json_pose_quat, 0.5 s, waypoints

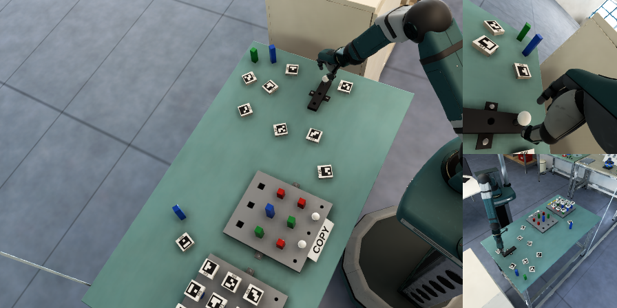R 633 -151 85, 0 0 -100, 96 -28 0, 30, tips 15 16 125, 15 78 126, 6 44 74. Base. Camera 86 640 1322, 41 -23 -88, -70 -70 -15
{"arm": {"position": [0.633, -0.151, 0.085], "rotation": [0.002, 0.799, 0.601, 0.000], "gripper": 0.030, "thumb": [0.015, 0.016, 0.125], "index": [0.015, 0.078, 0.126], "middle": [0.006, 0.044, 0.074]}, "base": [0.000, 0.000, 0.000]}

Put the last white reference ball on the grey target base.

{"arm": {"position": [0.635, -0.149, 0.060], "gripper": 0.015, "thumb": [0.015, 0.025, 0.125], "index": [0.015, 0.067, 0.126], "middle": [0.006, 0.044, 0.073]}}
